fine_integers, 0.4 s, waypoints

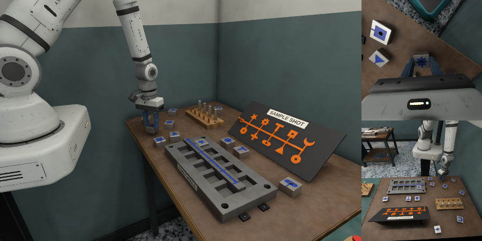R 390 245 39, 0 0 -100, -76 65 0, 39. Base. Camera 352 -566 400, 18 90 -40, 98 -22 -4
39046,24458,3918,-13206,28491,39,3949,0,0,0

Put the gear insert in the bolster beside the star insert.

41842,20118,8886,-18843,25052,-6,104,-9,0,4
